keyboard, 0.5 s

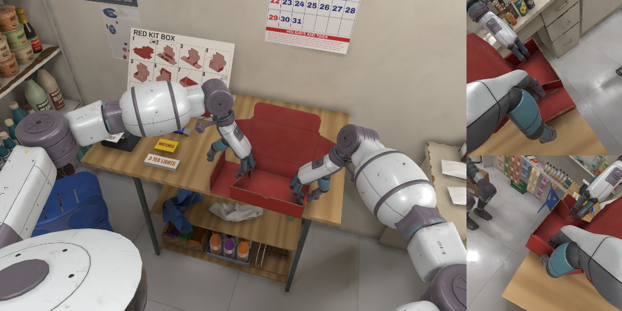R 267 869 654, 19 98 -5, -95 20 23, 5, tips 30 72 142, 30 99 154, 6 97 155. L -10 831 754, -32 94 12, -89 -34 30, 83, tips 21 -6 153, 30 -108 155, 6 -111 154. Base. Camera 1720, 1 72 69, 100 -2 0

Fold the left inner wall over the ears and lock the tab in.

R> x5 L> a15 f11 w6 k3 l8 x18 thumb 0 -8 0 index 0 8 0 middle 0 9 0
